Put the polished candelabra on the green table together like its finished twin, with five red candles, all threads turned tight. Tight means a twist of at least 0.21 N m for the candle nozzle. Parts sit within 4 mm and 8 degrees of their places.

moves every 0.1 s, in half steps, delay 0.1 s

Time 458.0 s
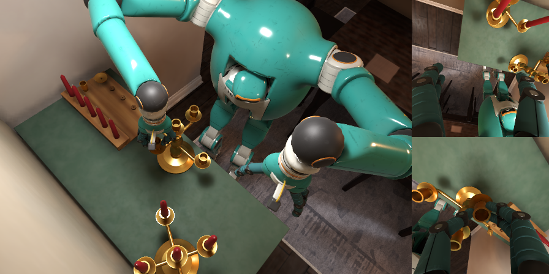C561 R483689343499600500402499518020t500482645i512518647m488519646e448617408 L551643294500600500414500552126t500575645i512426647m488426647e617617308

R500498497499606502500e507486498
R498498499499606502500
R500498500499608502500e508482499
R500498500499608502500
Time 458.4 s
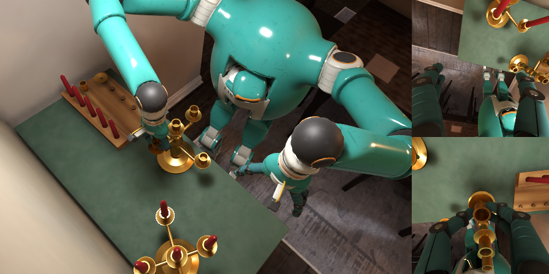C561 R483689343499600500445499583020t500482645i512518647m488519646e450614408 L551643294500600500414500552126t500575645i512426647m488426647e617617308

R500498500499606502500e510480501
R500498500499606502500
R500498500499608502500
R500498500497608500500e511480499
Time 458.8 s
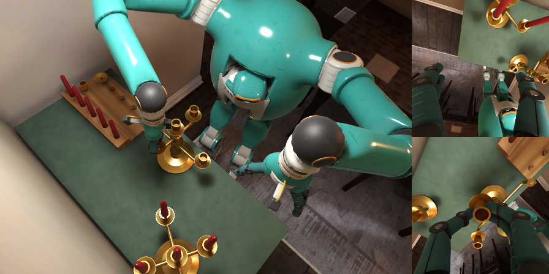C561 R483690343499600500522500598020t500482645i512518647m488519646e452610408 L551643294500600500414500552126t500575645i512426647m488426647e617617308

R500498500497606500500
R500496500499606502500
R500496500499606502500
R502498501499608502500e514476502
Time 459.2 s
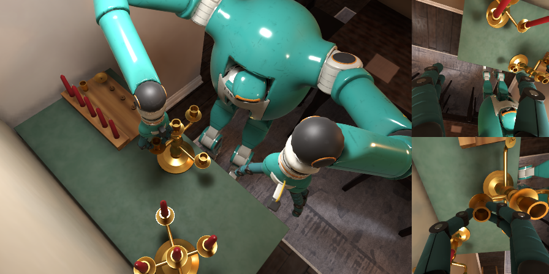C561 R482690343499600500585501552020t500482645i512518647m488519646e454606408 L551643294500600500414500552126t500575645i512426647m488426647e617618308

R502496501499608502500
R502496501499606502500
R502498501497606500500e518476497
R502496501497608500500
